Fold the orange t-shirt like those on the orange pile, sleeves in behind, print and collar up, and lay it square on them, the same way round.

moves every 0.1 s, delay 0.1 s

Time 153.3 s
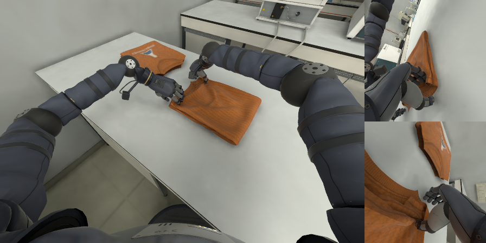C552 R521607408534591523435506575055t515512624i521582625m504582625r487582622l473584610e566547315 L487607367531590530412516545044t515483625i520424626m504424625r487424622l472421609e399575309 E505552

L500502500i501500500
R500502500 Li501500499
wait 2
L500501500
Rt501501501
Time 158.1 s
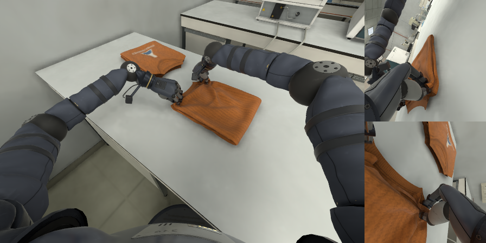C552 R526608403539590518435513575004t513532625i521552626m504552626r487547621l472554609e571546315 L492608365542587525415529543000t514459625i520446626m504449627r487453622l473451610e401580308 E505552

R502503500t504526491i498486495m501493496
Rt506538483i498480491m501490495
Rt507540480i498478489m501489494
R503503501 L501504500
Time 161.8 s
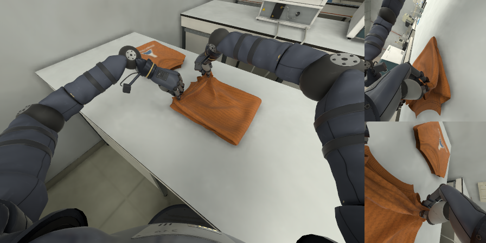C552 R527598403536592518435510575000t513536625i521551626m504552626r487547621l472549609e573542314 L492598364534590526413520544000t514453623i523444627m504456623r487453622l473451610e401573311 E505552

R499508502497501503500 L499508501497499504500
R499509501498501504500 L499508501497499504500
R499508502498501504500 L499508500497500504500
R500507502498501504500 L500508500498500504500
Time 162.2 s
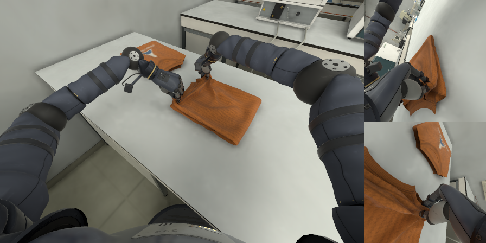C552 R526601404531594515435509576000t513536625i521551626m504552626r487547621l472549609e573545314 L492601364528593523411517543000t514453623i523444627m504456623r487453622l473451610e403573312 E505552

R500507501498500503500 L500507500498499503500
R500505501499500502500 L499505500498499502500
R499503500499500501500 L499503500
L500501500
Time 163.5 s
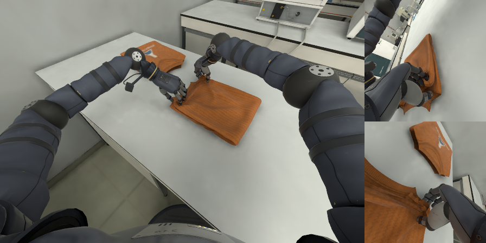C552 R525604406525596510436509576045t515517625i521579626m504575626r486576622l471579611e568548315 L490604364524596518410515541033t516476625i523427626m502429626r486426622l471425610e404572313 E505552

R499498503499501500500 L498498501i499500501m502496500
R498498503499500501500l501503499 L498498501499500500500
R498498502499500501500t500501500i500499500 L497499501499499500500
R499498502499501500500 L497499500498499500500i500502500
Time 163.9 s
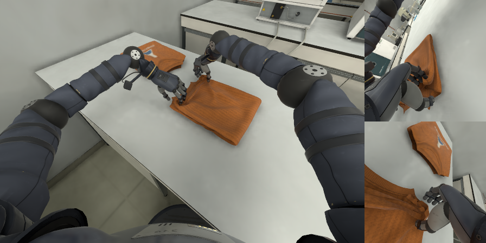C552 R524603407524597508437510577055t515511624i521582626m504581625r487582621l472583610e565549315 L489603365524596516410516540046t516483624i521422626m504422625r488423622l472421609e404572313 E505552

R498498503499501500500 L498498500i500502500m500500501
R498498503499500501500 L498498501499500500500
R498498503499500501500 L497498501499500499500i500502500
R498498502499501501500 L497498500
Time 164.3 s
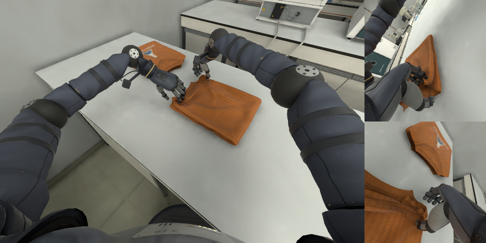C552 R523603408524597506437511577054t515512624i521581626m504581625r487582621l473584609e562549316 L488603365524596514410517539046t515484624i521423626m504423626r488423621l472421609e404571313 E505552

R498498502 L497499500498499500500m500500499
Li500501499
hold
hold
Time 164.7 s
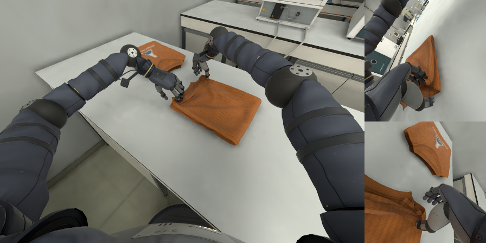C552 R523602409523597505438511577054t515512624i521581626m504581625r487582621l473584609e559549316 L487602365524596512409518538045t515484624i521424626m504423625r488423621l472421609e404571313 E505552

hold
L500499500
R500501500 L500500500
R501503500 L500503500m500500501
R501505500499500500500 L500506500
R501507501 L500507500i499500501
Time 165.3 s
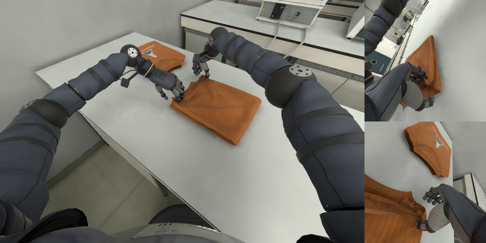C552 R523603409523597505438511577054t515512624i521581626m504581625r487582621l473584609e559549316 L487603365524596512409518538045t515484624i521424625m504423625r488423621l472421609e404571313 E505552

R499508500 L500507500501501500500
R500507500 L499507500
R501506500 L500507499
R501506501 L500506499m501499500
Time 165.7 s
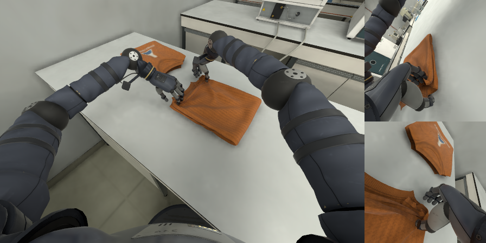C552 R523606409523597504438512577054t515512624i521581626m504581625r487582621l473584609e557551316 L487605365524596513410518539045t515484624i521424626m504424626r488423621l472421609e404573313 E505552

R500504500 L500505499
R500502500
Li500500499
R500500500500499500500 Lm500499500
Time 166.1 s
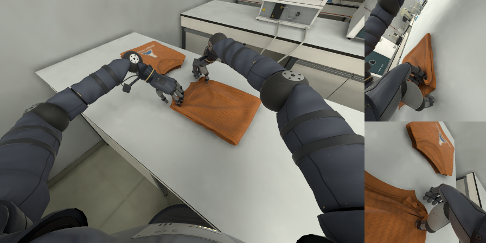C552 R523607409523597504438512577054t515512624i521581626m504581625r487582621l473584609e557552316 L487608365525596513410518539045t515484624i521423626m504423626r488423621l472421609e404574313 E505552

R500500500
hold
Li500501500
hold
R500501500 L500501501
R501502500 L501502501
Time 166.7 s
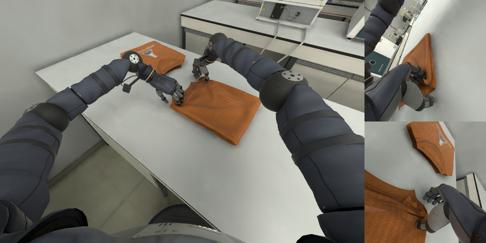C552 R523607409523597504437512577054t515512624i521581626m504581625r487582621l473584609e557552316 L487608365525596513410518539046t515484624i521423625m504423625r488423621l472421609e404574313 E505552

R501503500 L501503500
R501503500 L501504500
Lt500499501i500502500m500500499
R501504501 Lt500499501
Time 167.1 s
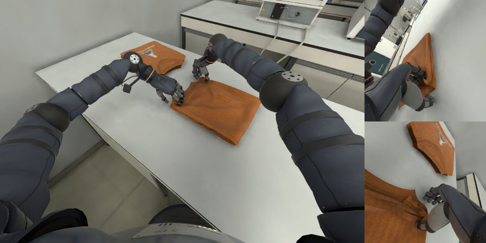C552 R523608409523597505437511577054t515512624i521582625m504581625r487582621l473584609e557553316 L487608365525596513410518539046t515484624i521423625m504423625r488423621l472421609e404574313 E505552

L501505501
Lm500500501
R501505501 L501505501
hold
Lm500499501
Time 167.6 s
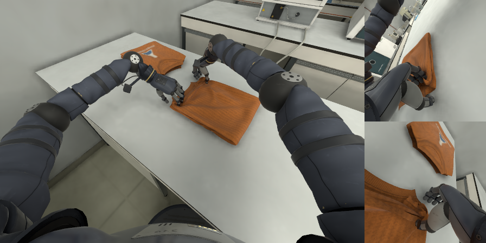C552 R523608410523597505437511577054t515512624i521581625m504581625r487582621l473584609e557553317 L487608366524596513410517539045t515484625i521424625m504424625r488423621l472421609e404574313 E505552

Li500501500
R502506501
hold
Lt500499500i500501500
Rt500501500
hold
Lt500498500
Ri500501500
R502505500t500509500i500492500m500492500r500492500l500492500 L502505501499500499500t501491500i500509500m500509500r500508500l500509500
R503505499499501499500t500512500i500488500m500488500r500488500l500488500 L503505501498499499500t501488500i500512500m500512500r500512500l500512500
R504506498t500512500m500488500r500488500l500488500 L503505500498499499500t501498500i500503500m500502500r500506500l500506500
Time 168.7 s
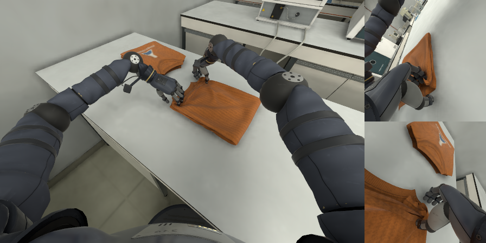C552 R523608409523597505437511577048t515515624i521579625m504578625r487578621l473580609e557553317 L487608366525596513410518539037t514479624i521427626m504428626r488427622l472425609e405574313 E505552

R504505498t500511500i500488500m500489500r500490500l500490500 L503505499498500499500t502490498i500506499m500502499r500506500l500505500
R503505498498500499500t501509500i500495500m500495500r500495500l500495500 L503505500499500498500t503478494i499512497m500506498r500505500l500505500
R503505499t500504500i500495500m500496500r500496500l500496500 L503505500499500498500t504466487i499519494m501510497
R503505499499500499500t501506498i500496499r500495500l500495500 L502504500499500498500t503471487i499518494m501509497
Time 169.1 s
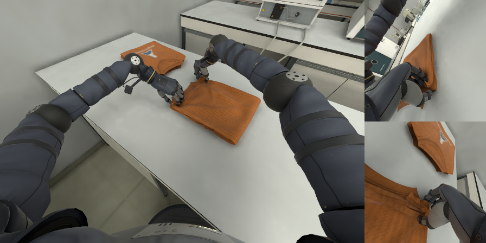C552 R524608408524597503438512577027t514524625i521567625m504566625r487566621l472568609e559553316 L488608365527596511410521538012t516462622i521435625m504436624r488436622l472434609e405575313 E505552

R503505498499500499500t502520494i500489497m500494498r500494500l500494500 L502504500498500498500t502483492i500515495m501506498r500503500l501503500
R503505498499500499500t504532489i500483495m500491497r500495500l500495500 L502504500498500498500t502492497i500512497m500504500r500503500l500503500
R503504499499500499500t504529489i499485495 L502504499499501498500t501496499i500510498m500502500r500503500l500503500
R503504499499500499500t503519492r500498500l500498500 L502504499499501498500t500500501i499507499m500501501r500503500l500503500
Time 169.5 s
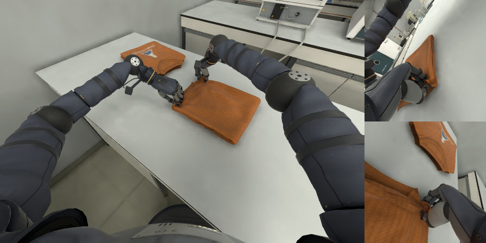C552 R525609407525597503438514577005t515539621i521558624m504561624r487560621l472562609e560552316 L489609365531595509411525537000t516454619i521438624m504441623r488440622l472438609e405576313 E505552

R503505498498500499500t502510497i499492498r500497500l500497500 Lt500502502i499506499r500503500l500503500
R504504498498500499500t502503500i500495499m501497500 Lt500504503i500504500l500503500
Rt502500501i501496500r500497500l500497500 Lt500505503i500503500m500500501r500502500
R503505499499500499500t501499501m500498500r500497500 Lt501504502i500502500r500502500l500502500
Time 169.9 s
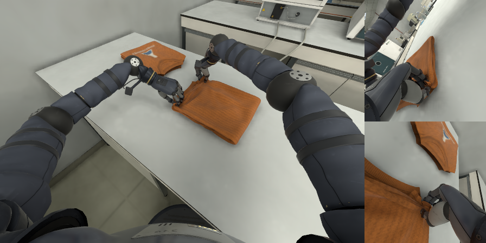C552 R526609406526596501438516577004t515540621i520559624m504560624r487557621l472559609e561552316 L490609364532594509411527537004t515459622i521440625m504441624r488443622l472441609e405577312 E505552

Rt501498501i500498500m500498500l500498500 Lr500502500l500502500
Rt501497501i500499500 Lr500502500
Rt501496501 Lt500501501
Rl501499500 Li500501500
Rt500497501i500501500m500499500 Lt500501500l500501500
Rt500497501 Lm500501501r500501500
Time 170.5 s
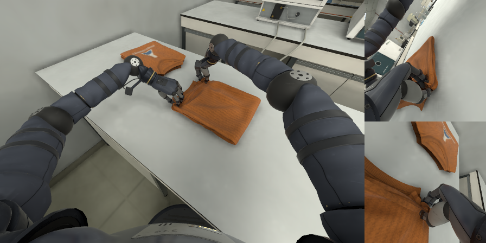C552 R526609406527596501438517577007t515536623i521557625m504559625r487554621l473556609e561552316 L490608364532594509411527537008t515464624i521440625m504441625r488445622l472443609e405577312 E505552

hold
Li500501500
Rt501499501 Lt501498500i500502500
Rt502509498i500495499m500496499 Lt502488497i500508498m500503499
R502505500t503521492i500489496m500493497 L501505500t503476490i499514495m500506497
R503505500t504530485i499483493m500490495r500499500 Lt505467483i499519491m501509495r500501500l501501500
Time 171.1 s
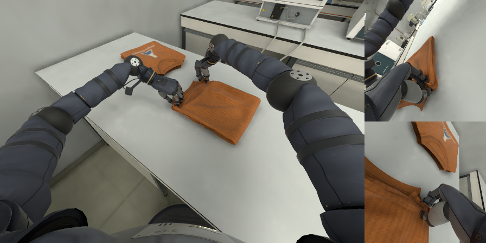C552 R526609406527596501438517577006t515537623i521557624m504559625r487554621l473556609e561552316 L490608364532594509411527537003t515460623i521442625m504443625r488446622l472444609e405577312 E505552

R503505500t504529486m500490496r500498500l500499500 L501506500i499519492m501508496l501502500
L501506500t505473485
R503505500i500483493m501490496 Lr500501500l500501500
Rt505528486i500482493m501489495r500498500l500498500 Li498520492
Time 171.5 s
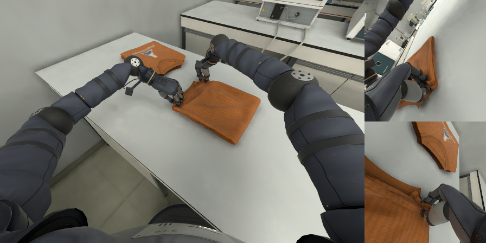C552 R526609406527596501438517577001t514541622i520556624m503558625r487553622l473555609e562552316 L490608364532594509411527537000t515456622i522442625m505446623r488447622l473446609e405577312 E505552

L501506500
Ri500481492m501488495l500498500 Lm500507498r500501500
Rr500498500 Lt505473485m500507497l500501500
Rt505529485i500480492m501488495l500499500
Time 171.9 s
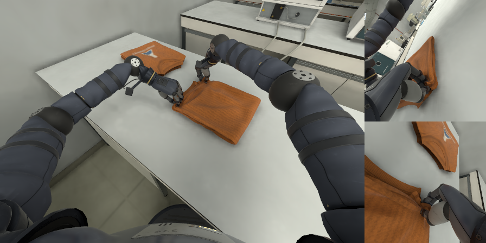C552 R527608406527596501438517577001t515541622i522556625m504558626r487552622l473553609e562552316 L490609364532594509411527537000t514456622i520442625m504447624r488448622l473446609e405577313 E505552

Ri495482492m501487494l500499500 Lt505472485i500521491r500501500
R501506501499500500500
Rt506530485i501481492l500499500
hold
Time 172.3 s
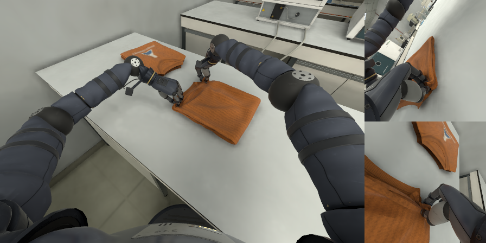C552 R527609406527596500438517577001t514540622i519555625m505557626r487550622l472552609e562552316 L490609364532594509411527537000t514456622i520442625m504447624r488449622l473447609e405577313 E505552

Rr500499500 Lm501507497
Rt504531484m500486494r500498500l500499500
hold
Ll500501500
L501505500
R501504500 L501503500500500501500
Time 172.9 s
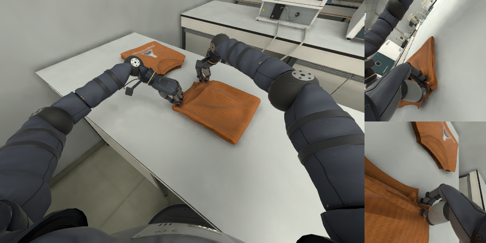C552 R527608406527596501438517577000t516540623i527553625m505557627r487549622l472551609e562552316 L490609364532594509411527537000t514456622i520442625m504447624r488449622l472447609e405577313 E505552

R501502499 L501500500
R501499499500500500500 L502498500500500501500
R501495500 L502495500501500501500
R501492500 L502492499501500501500
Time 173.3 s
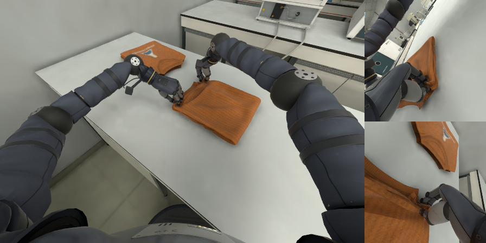C552 R527608405527596500438517577000t516540623i527553625m505557627r487549622l472551609e563551316 L490607364531594509411526537000t514456622i520442625m504447624r488449622l473448609e405577312 E505552

R501490500501500500500t503532484 L501490499501500501500
R501490499 L501490499501500501500
R500490499l500499500 L501490500501500501500
R500490499501499501500i492482492m500485493r500499500 L501490500501500501500
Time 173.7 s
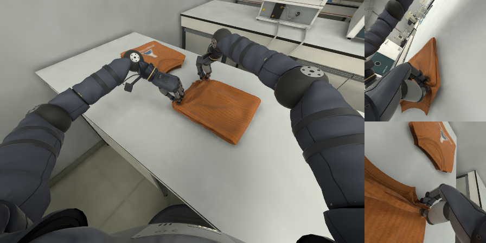C552 R527604405527596501438516577000t516540623i527553625m505558627r487549622l472551609e564549316 L491603363530595510411524538000t514455622i520442625m504447624r488449622l473448609e405575313 E505552

R500491500 L501490499
R501491500 L501491499501500501500
R500492499t504533483i494480491 L501492499
R500493499l500499500 L500493500
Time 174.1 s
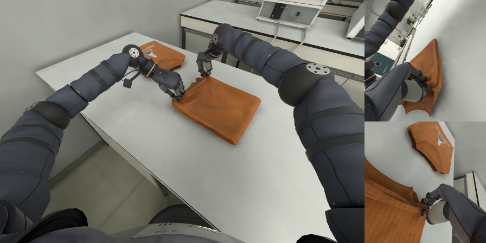C552 R527600405526597502437515577000t515540623i524554626m505557627r487548622l472550609e566548315 L491599363529595512410522538000t514455622i520442625m504447624r488449622l473448609e405573313 E505552

R500495500501500500500m500485493r500499500 L500494500
R500497500i495479490
hold
hold
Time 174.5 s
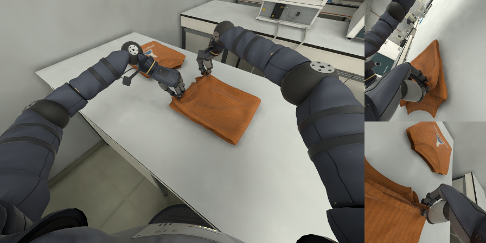C552 R527598405526597503437514577000t515540624i524554626m504557627r487547622l472549609e566546315 L491597363529595512410522538000t514455622i520442625m504447624r488449622l473448609e405572314 E505552

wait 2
R500503500499500500500 L500503499
R500506500498499499500 L500506499
R499508499498499499500 L500509500500501500500
R499509499498499499500 L500510500499502500500
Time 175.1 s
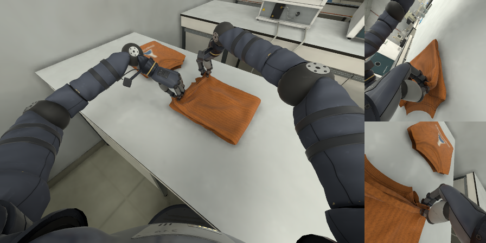C552 R527599405527596502437516576000t515540624i524554626m504557627r487547622l472549609e565547315 L491599363529595512410522538000t514455622i520442625m504447624r488449622l473448609e405573313 E505552

R500510500498499498500 L501511500499502499500
R500510500498499498500 L501511500e500502500
R500509500498499499500 L500509499500501500500
R500507500498499499500 L499506500500501500500
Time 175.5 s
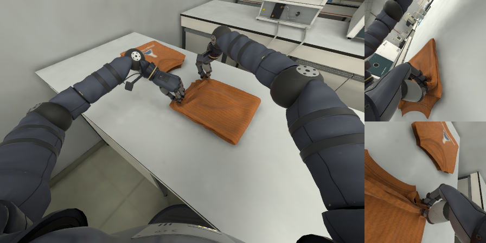C552 R527603405529596499436519575000t515540624i524554626m504557627r487547622l472549609e562549316 L491603363530595510411524540000t514455622i520442625m504447624r488449622l473448609e406574313 E505552

R500504500 L500504500
hold
hold
hold
hold
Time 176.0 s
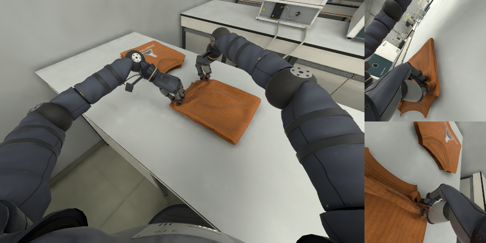C552 R527605405529596498436521574000t515540624i524554626m504557627r487547622l472549609e559550316 L491605363530595510412524541000t514455622i520442625m504447624r488449622l473448609e406574313 E505552

R500499500501500501500t504529485i496482492m501488494r500503500l500502500 L500499500500500501500t505476488i500518493m500505498r500498500l499498500
R500499500502500502500t502510495i498497497m500499497r500511501l498511501 Lt502495497i501505497m500494500r499491501l499492501
R500499501502500502500t500487501i499512500m500510498r500521501l499523501 L500499500501500502500t501517502i501490500m500487501r499479501l499482501
R499499501t500479501i499519499m499516498r500522501l500523500 L499499500501500502500t500525503i501485500m500483501r500483500l500479500
R498499500501500501500t501476501i499520499m500518499r501513499 L499498500501500502500t500528502i500484500m500482501r501491499l501485499
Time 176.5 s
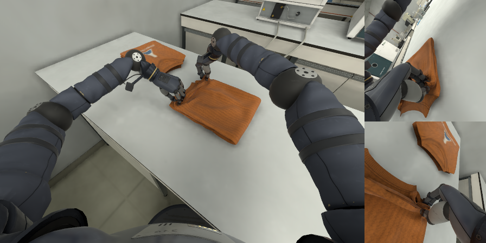C552 R527604405528596500436518574003t515540623i522557625m504559626r487557623l470559610e562550316 L491605363528595510411522541001t515457622i521439625m504443624r487440622l471440610e406574314 E505552

R498499500502500502500t500487500i499511499m500510500r501508499l502508499 L499499500501500502500t500515501i500488500m500484501r501493499l501492499
R500498501502500502500t500496500i500503500m500503500r500505499 L499499500501500502500t500504500i500493499m500488500
R501499501502500502500e507497500 L500499500501501502500m500492500
R499499500502500502500 L499499500500501503500i500500499l500499500
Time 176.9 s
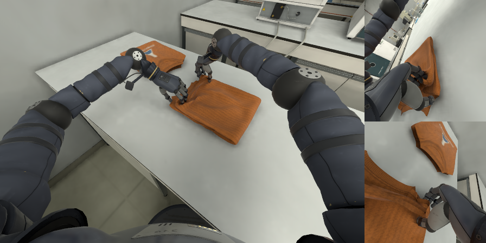C552 R526604405526597502435515575041t515519624i521575625m504575625r488573622l472576610e564550316 L491604363525596512411519541045t515482624i521422625m504423625r488427622l472424609e406573314 E505552

R499499500502500502500 L499499500500500503500i500502500m500499500
R499499501502500502500 L499498501501500502500i500503501m500501501
L500498501501500501500i500504501m500503501
R499499500501500501500 L500499500501500501500m500503501
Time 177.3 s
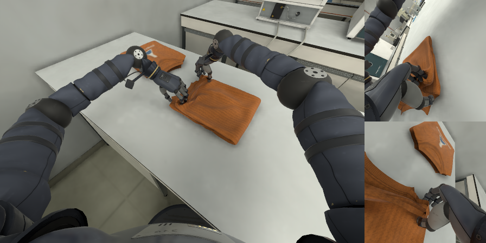C552 R526604406523597505435511575040t515519624i521574625m504574625r487575622l473576610e566550315 L490604364522597512410515542045t515481624i521422625m504420625r488425622l472424609e406571315 E505552

Li500503500m500504500
Lm500503500
Lm500503500
hold
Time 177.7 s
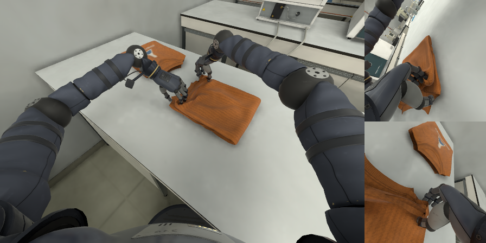C552 R526604406522597506435510575040t515519624i521574625m504574625r487575622l473576610e567550315 L490604364521597513410514542041t515481624i521426625m504424626r488425622l472424609e406571315 E505552

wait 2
R500496499 L500496499
R501492499501500500500 L500492499501500501500
R501488499502500500500 L501488499
R501486498502500500500 L501486498502499502500
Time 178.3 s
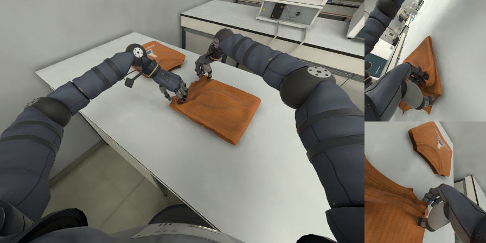C552 R526602406522597507435510575040t515519624i521574625m504574625r487575622l473576610e568549315 L490602363521597514410513542040t515481624i521426625m504426626r488425622l472424609e406570315 E505552

R502484498502500500500 L501484498
R501484498502499500500 L501484499502500502500
R501485498502500500500 L502485499
R501485499502500500500 L502486499502500501500
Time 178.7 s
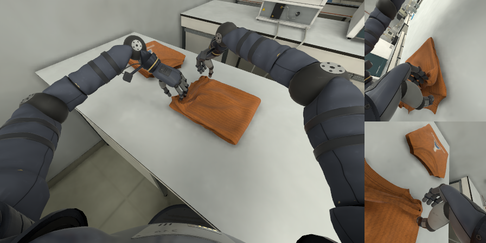C552 R526596405522597510434507575040t515519624i521574625m504574625r487575622l473576610e571546314 L490596363518597516410510542040t515481624i521426625m504426626r488425622l472424609e406567316 E505552

R501487499 L501487499502500501500
R500490499501500500500 L500489499
R500494499 L500494499501500501500
hold
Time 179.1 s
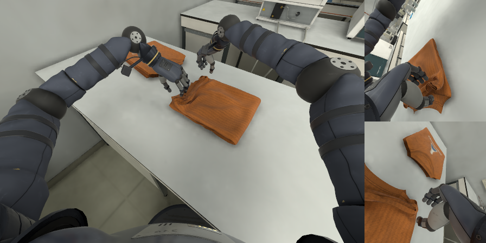C552 R526590405522597512434506575040t515519624i521574625m504574625r487575622l473576610e573543314 L491590363517597519410508542040t515481624i521426625m504426626r488425622l472424609e406564316 E505552

L500500500500500500500
hold
hold
R501500499 L501500499
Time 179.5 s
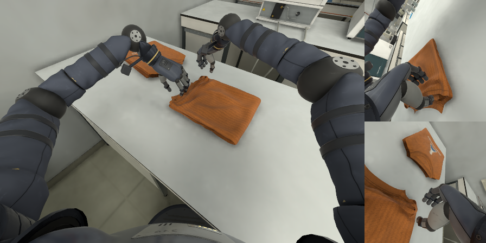C552 R527590405522597512434505575040t515519624i521574625m504574625r487575622l473576610e573543314 L491590363516597519409507542040t515481624i521426625m504426626r488425622l472424609e406564316 E505552

R506500494501500500500 L506500495
R512500490e522494492 L513499490501500500500
R516499486502499501500 L519499486502500501500
R519499483502499501500 L521499483502501501500e505496503
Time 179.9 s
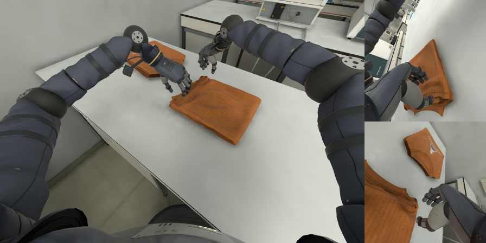C552 R529590403522597513434505575040t515519624i521574625m504574625r487575622l473576610e578542312 L493590361516597519409507542040t515481624i521426625m504426626r488425622l472424609e407564316 E505552

R521499482502499501500 L523499482502501501500
R522499481502499500500 L525499481502501500500
R524500480503499500500 L527500479502501500500
R526500479503499501500 L527500479502501501500
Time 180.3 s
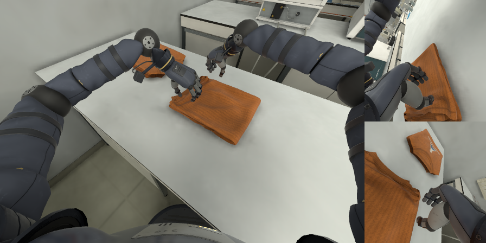C552 R538589395521596517433501574040t515519624i521574625m504574625r487575622l473576610e592541306 L503589353515596522410504543040t515481624i521426625m504426626r488425622l472424609e410563318 E505552

R527500477503499501500 L529499478503501501500
R527500477503499501500 L530499477
R527500477503499500500 L530499477502501500500
R527501477502499500500 L530500477503501501500e520494507
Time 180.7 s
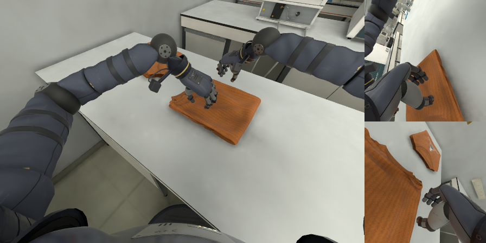C552 R549589386520595523432496573040t515519624i521574625m504574625r487575622l473576610e607542297 L515589344514596525410502544040t515481624i521426625m504426626r488425622l472424609e416563321 E505552

R527502477503499501500 L530501477503501501500e522493507
R528502477503499501500e526502470 L530502477503501501500e523495506
R527504478503499501500e523502470 L529504478503501501500e525497505
R525506479503499501500 L528506479503501501500e524499504
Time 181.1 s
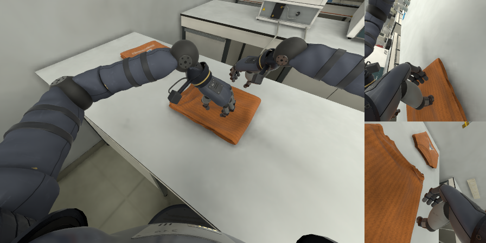C552 R559589377519594527431493572040t515519624i521574625m504574625r487575622l473576610e619543284 L527589336513595529411499545040t515481624i521426625m504426626r488425622l472424609e426560324 E505552

R524509480503500501500 L526507481503502501500e525500503
R523509482503500500500 L525508482503502501500e525499502
R521508483503499500500 L523508483503501501500e522497502
R519507485503499501500 L521507484503501501500e521499501
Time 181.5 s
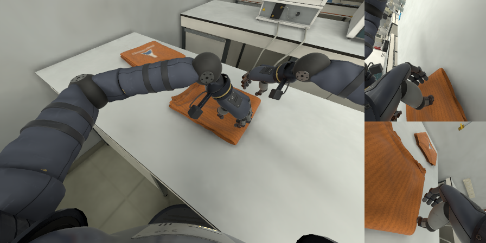C552 R571593368517593533431488571040t515519624i521574625m504574625r487575622l473576610e627546272 L540593326512594533412494547040t515481624i521426625m504426626r488425622l472424609e437560325 E505552

R517507486502499501500 L518506486
R514506489 L515505489502500500500
R508504494501500500500 L509503494
hold
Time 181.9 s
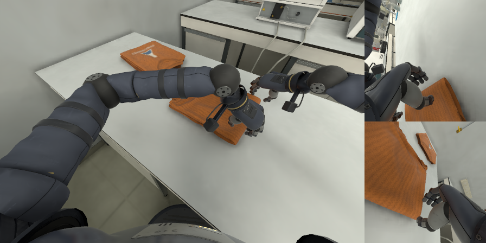C552 R579596362516592536430485570040t515519624i521574625m504574625r487575622l473576610e632548262 L548596320511593536413492548040t515481624i521426625m504426626r488425622l472424609e445560325 E505552

R499500500 L499500500
hold
hold
hold
